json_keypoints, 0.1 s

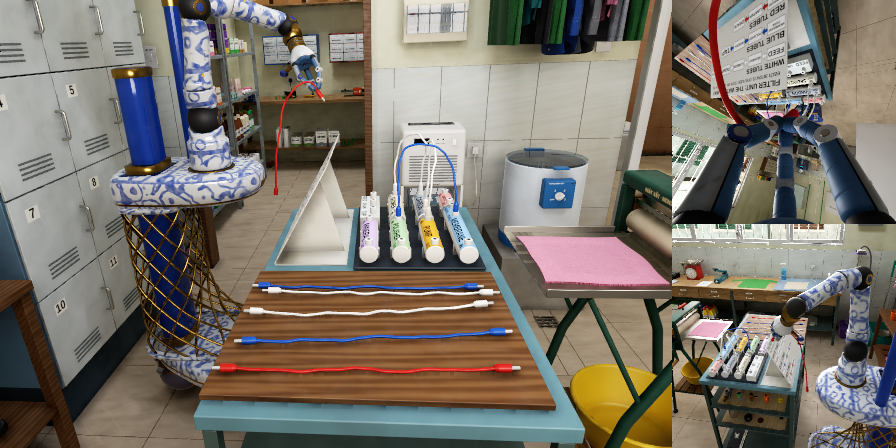R 428 63 1207, 40 -49 -78, 80 60 3, 0, tips 0 -8 147, 5 3 146, -7 7 148. Base. Camera 638 -1511 1345, -9 92 -37, 100 8 -4
{"arm": {"points": [380.2, 121.1, 1300.5, 419.9, 56.6, 1206.9, 435.9, 68.6, 1207.5], "thumb": [0.0, -8.0, 147.4], "index": [5.2, 3.1, 146.2], "middle": [-7.2, 6.6, 148.3]}, "base": [0.0, 0.0, 0.000]}

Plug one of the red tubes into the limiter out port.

{"arm": {"points": [380.2, 120.5, 1300.6, 419.8, 56.1, 1207.0, 435.8, 68.1, 1207.6], "thumb": [0.0, 0.3, 142.9], "index": [-2.2, -1.6, 141.9], "middle": [2.9, -1.1, 142.0]}, "base": [-0.6, 12.5, 0.000]}
